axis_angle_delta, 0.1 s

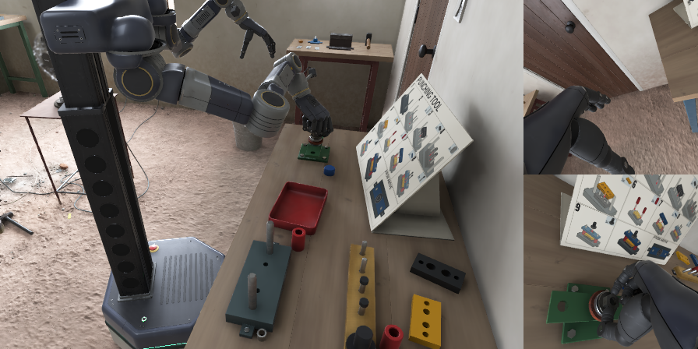R 563 -39 889, 0 0 -100, 65 -76 0, 11, tips 18 29 106, 18 65 108, 6 44 74, -10 40 66, -22 39 59. L 426 338 1052, 0 0 -100, -100 0 0, 96, tips 15 12 123, 21 -106 124, 4 -106 125, -13 -107 122, -28 -104 102. Base. Camera 227 -1031 1425, 13 82 -55, 99 -15 0

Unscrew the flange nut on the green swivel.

right position: 0.0 -0.2 -0.1; rotation: -0.03 0.04 1.00 1.5; gripper: 0.7; thumb: 0.0 0.1 0.0; index: 0.0 -0.5 0.0; middle: 0.0 0.0 0.0; ring: 0.0 0.0 -0.1; little: 0.0 0.0 -0.1
left position: 0.0 -0.1 0.0; rotation: 0.83 -0.52 -0.22 0.1
base: 0.0 0.0 0.0
